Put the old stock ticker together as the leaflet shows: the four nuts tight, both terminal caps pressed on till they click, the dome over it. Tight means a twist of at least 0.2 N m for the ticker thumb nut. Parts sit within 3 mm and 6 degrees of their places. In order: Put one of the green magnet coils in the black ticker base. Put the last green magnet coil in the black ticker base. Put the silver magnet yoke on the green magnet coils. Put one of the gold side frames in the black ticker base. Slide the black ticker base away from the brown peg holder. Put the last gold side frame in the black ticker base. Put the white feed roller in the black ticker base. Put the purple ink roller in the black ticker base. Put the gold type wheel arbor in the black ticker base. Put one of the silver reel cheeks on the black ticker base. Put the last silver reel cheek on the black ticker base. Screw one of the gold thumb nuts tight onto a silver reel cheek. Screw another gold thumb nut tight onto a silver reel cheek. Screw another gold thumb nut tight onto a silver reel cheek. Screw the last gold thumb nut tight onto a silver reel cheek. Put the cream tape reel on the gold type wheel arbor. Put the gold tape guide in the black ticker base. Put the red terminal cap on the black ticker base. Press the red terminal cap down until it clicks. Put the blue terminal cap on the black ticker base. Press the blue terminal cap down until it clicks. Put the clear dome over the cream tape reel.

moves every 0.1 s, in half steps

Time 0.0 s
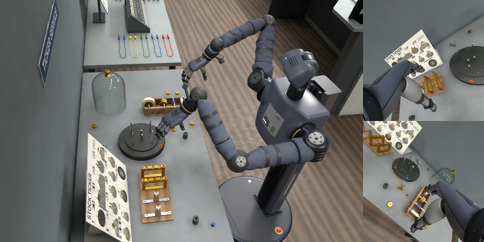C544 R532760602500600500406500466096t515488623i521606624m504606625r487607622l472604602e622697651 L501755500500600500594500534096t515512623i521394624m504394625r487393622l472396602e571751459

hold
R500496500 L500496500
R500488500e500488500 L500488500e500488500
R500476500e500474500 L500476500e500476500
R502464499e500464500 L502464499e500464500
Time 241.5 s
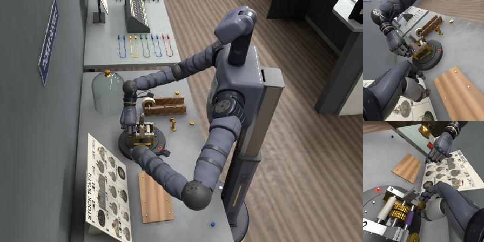C544 R456793530500600494505494400018t515530624i523563625m506565625r490540565l479539559e508755610 L473788478500600500517500401015t515475624i515432626m506457574r490460566l479461560e523717395

Rt503530487i498488495m499486493r500500497
Rt502524491i499491497m500488495r500500497l501500497
R499498496500502500500t501527489i498488496m500484494r500500497
R499498496499514498500t501528488i498487496m500483493r500500497l500500498
R499498496499528498500t501526490i498490497m500485494r500500497l500500498
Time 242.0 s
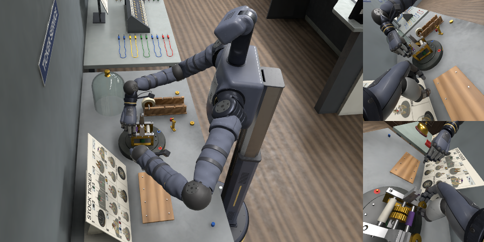C544 R456793530501600493498494400015t516532624i523560624m506564625r490540560l479539555e508756611 L473787478500600500517500401015t515475624i515432626m506457574r490460566l479461560e523717395

R497498497499534498500t501529487i499489496m500485493l500500498
R495498498499536498500r500501497l500501498
R493498499500536500500i498491496m499484493
R493498499500536500500t504529488l500501499
R491498499499536498500
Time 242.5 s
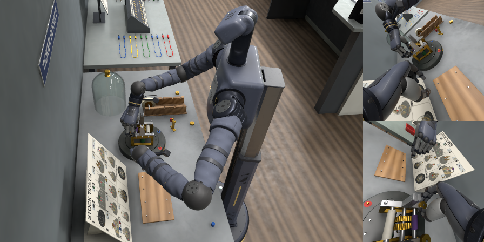C544 R456793530501600494466494406015t514532624i523559624m506564625r490541557l479540552e514759613 L473787478499600500517500401015t515475624i515432626m506457574r490460566l479461560e523717395

R489498500499536498500i498491497r499501499l500501499
R490498502500536500500
R490498502500534500500
R488498503500522500500r500502499
hold
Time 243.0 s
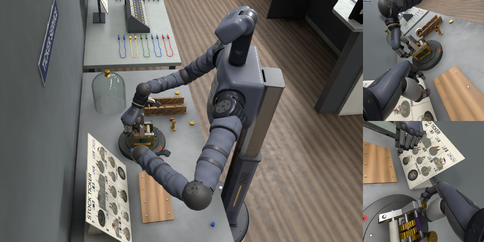C544 R456793529501600493444495417015t513532624i524559624m507564625r490542556l478541551e518763612 L473787477499600500517500401015t515475624i515432626m506457574r490460566l479461560e523717395

hold
R491498504t504521492i499494498m499488495
R491498504501498502500t501506499i500498500m500496499r500499500
R491498504501480502500t500499500i500501500m500501500
R491498506500458504500t500498500i500502500m500502500
R493500505500436504500t499498500i499503500m500504500
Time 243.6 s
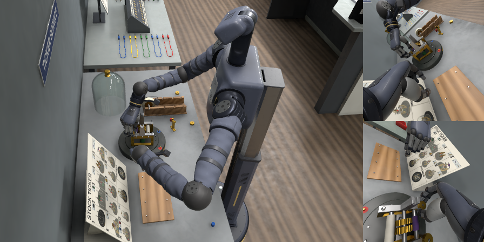C544 R455793530500600493464494407021t515528624i524562625m507566625r490542556l478541551e515760613 L473787477499600500517500401015t515475624i515432626m506457574r490460566l479461560e523717395

R495500504500424504500t498496500i499504500m500505500
R499498503500436504500t499494500i499508500m500505500r500500503l501498503
R503498501499456503500t501495500i500509500m500502500r500499504l501498505
R504498500498478501500i500506500r500498507
Ri500501500
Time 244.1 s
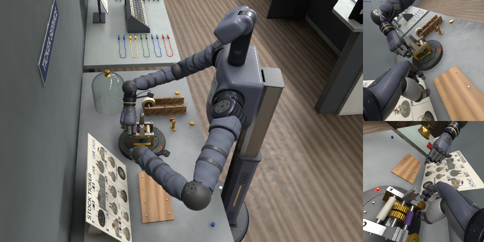C544 R456792530501600493506493400034t514523624i523572625m507571625r490540562l479539556e507754611 L473788477500600500517500401015t515475624i515432626m506457574r490460566l479461560e523717395

Rt501500500r500499504l500500502
R500500500500500500500t501505500i500498500m500496500r500500504l500500504
Rt500512500i500490500m500488500l500500503
Rt500512500
R500500500t500507500i500489500m499495500
